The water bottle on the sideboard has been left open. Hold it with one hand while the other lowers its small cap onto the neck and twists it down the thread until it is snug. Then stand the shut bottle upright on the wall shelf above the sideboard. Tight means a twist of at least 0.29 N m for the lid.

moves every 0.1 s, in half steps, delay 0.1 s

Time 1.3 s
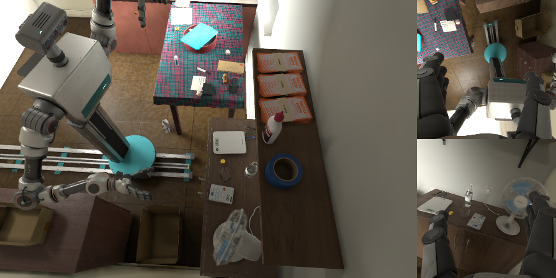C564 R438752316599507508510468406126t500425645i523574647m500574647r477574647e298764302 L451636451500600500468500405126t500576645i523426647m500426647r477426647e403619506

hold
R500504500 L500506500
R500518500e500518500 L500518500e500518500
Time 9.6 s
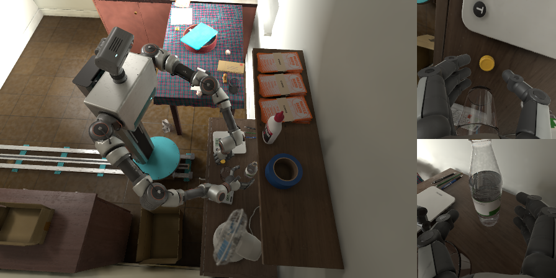C564 R563817345573537557562500421096t500443646i523556647m500556647r477556647e445753299 L532833374499600500597501524049t500534645i523467647m500467647r477467647e509739446

R537520527t500501499i500497499m500497499r500497499 L500530500t500501500i500501500m500501500r500501500
R532518523t500498498i500502499m500502499r500502499 L498524499i500499500m500499500r500499500
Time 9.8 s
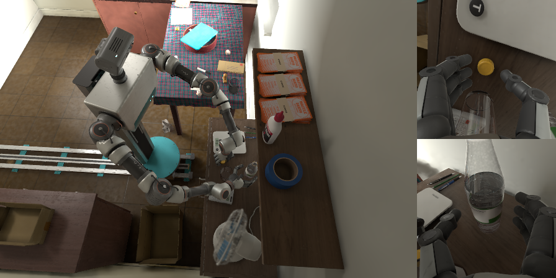C564 R568819348573537558562501422089t500446646i523553647m500553647r477553647e450755305 L533837374500600500597500524046t500532644i523469647m500469647r477469647e508742446

R523514518t500514499i500494500m500494500r500494500 L500518500i500499500m500499500r500499500
R517508513t500500499i500499500m500499500r500499500 L500514500
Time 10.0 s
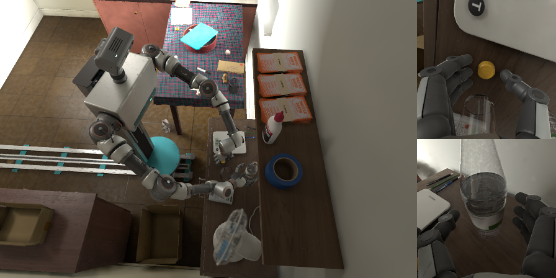C564 R571822351573537558562501422089t500447645i523553647m500553647r477553647e455758312 L533840374500600500597500524047t500533644i523468647m500468647r477468647e507745445

R509504505t500506500i500495500m500495500r500495500
Rt500495500i500502500m500502500r500502500
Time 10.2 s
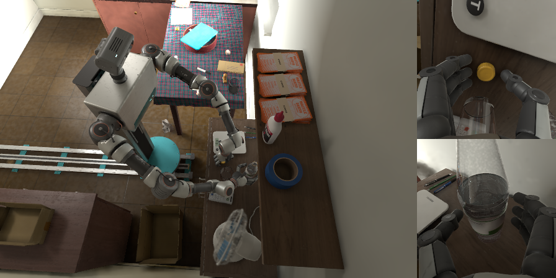C564 R572822352573537558562501422083t500450645i523550647m500551647r477551647e455758313 L532840374500600500597500524047t500533644i523468646m500468646r477468647e507746445

hold
Ri500502500m500502500r500502500
R500500500
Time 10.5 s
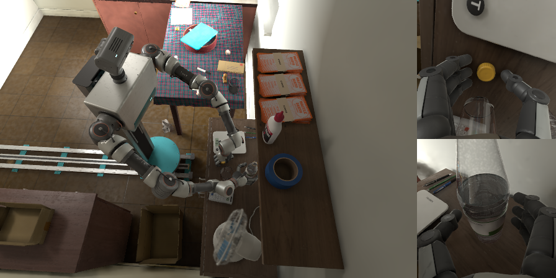C564 R572822352573537557562500421085t500448645i523551647m500551647r477551647e455758313 L532840374500600500597500524047t500533644i523468646m500468646r477468647e507746445

L500504500
L500506500
Li500499500
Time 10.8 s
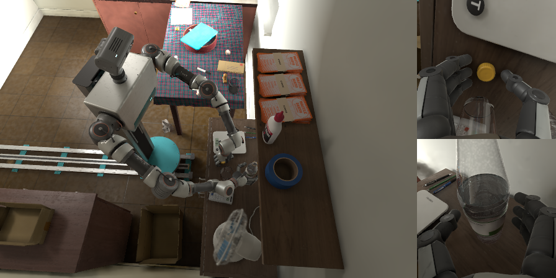C564 R572822352573537557562500421088t500447645i523552647m500552647r477552647e455758313 L532840374500600500597500524047t500533644i523468646m500468646r477468646e507746445

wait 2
Rt500506500i500496500m500496500r500496500 Lt500495500i500505500m500505500r500505500
Lt500489500i500511500m500511500r500511500
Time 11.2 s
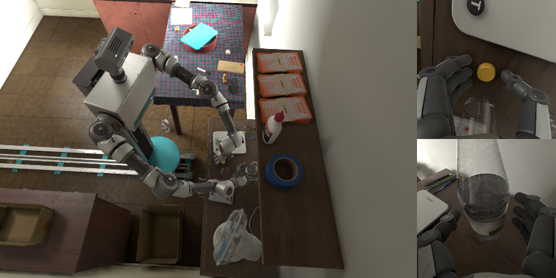C564 R572822352573537557562500421088t500447645i523552647m500552647r477552647e455758313 L532841374499600500597501524047t500533644i523468646m500468646r477468646e507746445

Ri500496500m500496500r500496500 Lt500489500i500511500m500512500r500512500
Ri500496500m500496500r500496500 Lt500489500i500511500m500512500r500512500
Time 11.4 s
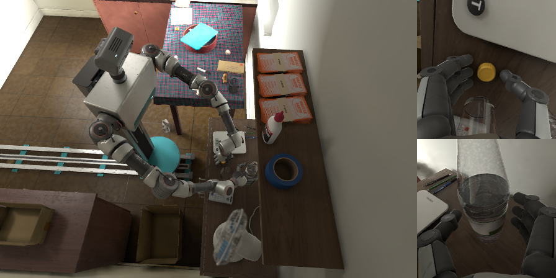C564 R572822352573537557562500421082t500450645i523549647m500549647r477549647e455758313 L532840374500600500597501524042t500531645i523472646m500471646r477472646e507746445

Ri500496500m500496500r500496500 Lt500489500i500511500m500511500r500511500
Ri500496500m500496500r500496500 Lt500501500i500504500m500499500r500505500
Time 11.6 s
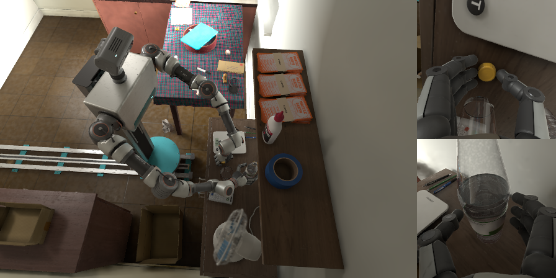C564 R572822352573537557562500421078t500452645i523548647m500548647r477548647e455758313 L532840374500600500597500524029t500525645i523478646m500478647r477479646e507746445

Rt500502500i500495500m500495500r500495500 Li500504500r500505500
Rt500503500i500495500m500495500r500495500 Lt500495499i500501500m500504499r500501500
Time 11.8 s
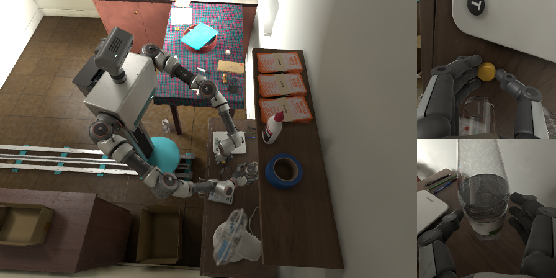C564 R572822352573537557562500421076t500452645i523545647m500545647r477545647e455758313 L532840374500600500597500524028t500523645i523484646m500478647r477484647e507746445

Rt500503500i500495500m500495500r500495500 Lt500487496i500505498m500509498r500505498
Rt500503500i500495500m500495500r500495500 Lt500479493i500508497m500513497r500508497
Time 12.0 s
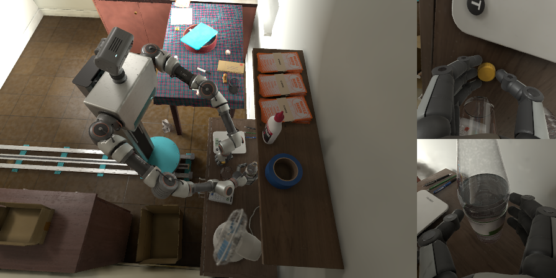C564 R572822352573537557562500421072t500453645i523543647m500543647r477543647e455758313 L532840374500600500597500524029t500524645i523484646m500478646r477486647e507746445

Rt500503500i500495500m500495500r500495500 Lt500479491i500508496m500514496r500508496
Rt500504500i500495500m500495500r500495500 Lt500481493i500506498m500516496
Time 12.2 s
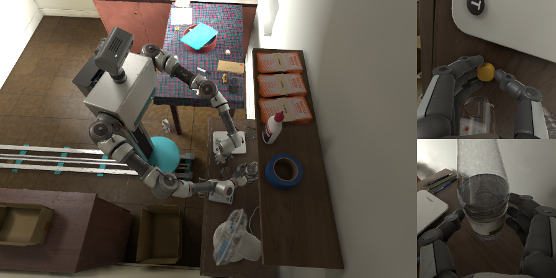C564 R572822352573537557562500421068t500454645i523540647m500540647r477540647e455758313 L532840374500600500597500524026t500521644i523488645m500477647r477489645e507746445

Rt500504500i500495500m500495500r500495500 Lm500516496r500503499
Rt500505500i500495500m500495500r500495500 Lm500516496
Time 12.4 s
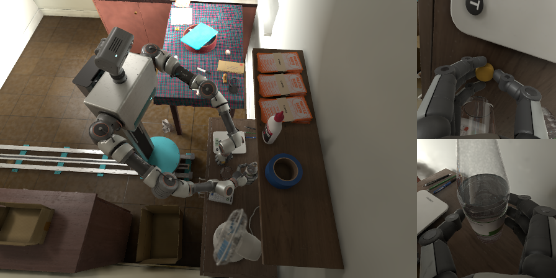C564 R572822352573537557562500421063t500457645i523537647m500537647r477537647e455758313 L533840374500600500597500524025t500519644i523492643m500476647r477493643e507746445

Rt500505500i500500499m500499500r500495500
Rt500503499i500498499m500498499r500498499
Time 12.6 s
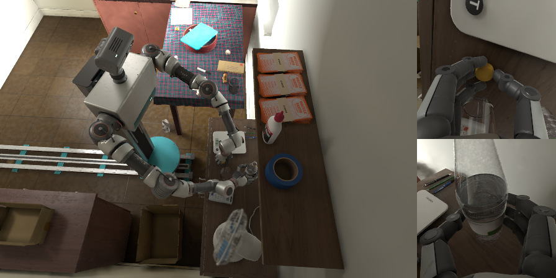C564 R572822352573537557562500421060t500458645i523535647m500535647r477535647e455758313 L533840374500600500597500524025t500519644i523492643m500476647r477494643e507746445

Rt500511498i500494499m500494499r500495499
Rt500519496i500489498m500489498r500491498
